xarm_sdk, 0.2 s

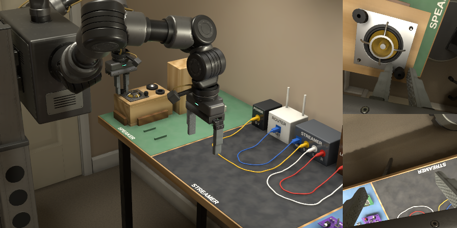R 259 -627 1072, 0 0 -100, 0 100 0, 110. L 361 94 915, 0 0 -100, -100 -10 0, 24. Camera -459 -1711 1782, 45 78 -44, 87 -50 0
right.set_servo_cartesian([259.4, -626.6, 1071.6, 180.0, -0.1, -179.9])
right.set_gripper_position(850)
left.set_servo_cartesian([360.9, 94.3, 914.6, 180.0, 0.0, -84.3])
left.set_gripper_position(183)

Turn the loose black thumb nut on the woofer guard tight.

right.set_servo_cartesian([259.7, -626.4, 1071.6, 180.0, -0.1, -179.8])
left.set_servo_cartesian([360.8, 95.1, 913.5, 180.0, 0.0, -52.8])
